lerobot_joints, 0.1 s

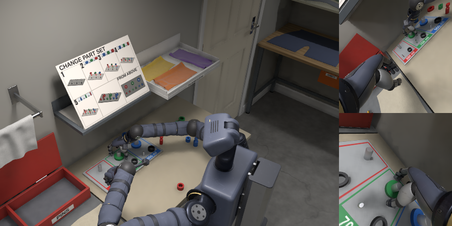R joints 64 29 -67 81 43 -67 41, 669 -127 27, 0 0 -100, 99 16 0, 72, tips 15 4 125, 24 89 125, 6 92 125, -10 42 61, -22 40 55. L joints 117 57 -107 130 76 -61 54, 459 150 189, 0 0 -100, -91 42 0, 21, tips 16 -29 124, 21 -65 125, 4 -64 125, -13 -65 122, -27 -67 109. Torso joints 619. Base. Camera -209 986 1431, 36 -70 -62, -87 -49 4
{"right_j1.pos": 64.5, "right_j2.pos": 28.9, "right_j3.pos": -66.8, "right_j4.pos": 81.2, "right_j5.pos": 43.1, "right_j6.pos": -67.1, "right_j7.pos": 40.9, "right_grip.pos": 75, "right_thumb_x.pos": 14.9, "right_thumb_y.pos": 3.8, "right_thumb_z.pos": 124.6, "right_index_x.pos": 24.1, "right_index_y.pos": 89.3, "right_index_z.pos": 125.3, "right_middle_x.pos": 6.3, "right_middle_y.pos": 92.2, "right_middle_z.pos": 124.9, "right_ring_x.pos": -9.9, "right_ring_y.pos": 42.0, "right_ring_z.pos": 60.5, "right_little_x.pos": -22.0, "right_little_y.pos": 39.8, "right_little_z.pos": 54.8, "left_j1.pos": 116.7, "left_j2.pos": 57.2, "left_j3.pos": -106.7, "left_j4.pos": 129.8, "left_j5.pos": 75.8, "left_j6.pos": -61.0, "left_j7.pos": 53.6, "left_grip.pos": 21, "left_thumb_x.pos": 15.5, "left_thumb_y.pos": -28.9, "left_thumb_z.pos": 124.3, "left_index_x.pos": 21.0, "left_index_y.pos": -64.8, "left_index_z.pos": 125.3, "left_middle_x.pos": 3.8, "left_middle_y.pos": -64.3, "left_middle_z.pos": 125.1, "left_ring_x.pos": -12.9, "left_ring_y.pos": -65.3, "left_ring_z.pos": 121.9, "left_little_x.pos": -27.3, "left_little_y.pos": -66.9, "left_little_z.pos": 109.2, "t1.pos": 619.0, "forward.pos": 0.0, "left.pos": 0.0, "turn_left.pos": 0.0}

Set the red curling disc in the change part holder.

{"right_j1.pos": 64.6, "right_j2.pos": 28.9, "right_j3.pos": -66.7, "right_j4.pos": 81.2, "right_j5.pos": 43.2, "right_j6.pos": -67.3, "right_j7.pos": 40.9, "right_grip.pos": 74, "right_thumb_x.pos": 15.0, "right_thumb_y.pos": 3.9, "right_thumb_z.pos": 124.6, "right_index_x.pos": 24.0, "right_index_y.pos": 89.6, "right_index_z.pos": 125.3, "right_middle_x.pos": 6.3, "right_middle_y.pos": 90.2, "right_middle_z.pos": 124.9, "right_ring_x.pos": -9.9, "right_ring_y.pos": 40.0, "right_ring_z.pos": 65.5, "right_little_x.pos": -20.9, "right_little_y.pos": 38.8, "right_little_z.pos": 58.4, "left_j1.pos": 116.7, "left_j2.pos": 57.2, "left_j3.pos": -106.7, "left_j4.pos": 129.8, "left_j5.pos": 75.8, "left_j6.pos": -61.0, "left_j7.pos": 53.5, "left_grip.pos": 22, "left_thumb_x.pos": 15.5, "left_thumb_y.pos": -29.0, "left_thumb_z.pos": 124.3, "left_index_x.pos": 21.0, "left_index_y.pos": -64.7, "left_index_z.pos": 125.3, "left_middle_x.pos": 3.8, "left_middle_y.pos": -65.1, "left_middle_z.pos": 124.9, "left_ring_x.pos": -12.9, "left_ring_y.pos": -65.4, "left_ring_z.pos": 121.9, "left_little_x.pos": -27.6, "left_little_y.pos": -67.5, "left_little_z.pos": 108.7, "t1.pos": 619.0, "forward.pos": 0.0, "left.pos": 0.0, "turn_left.pos": 0.0}
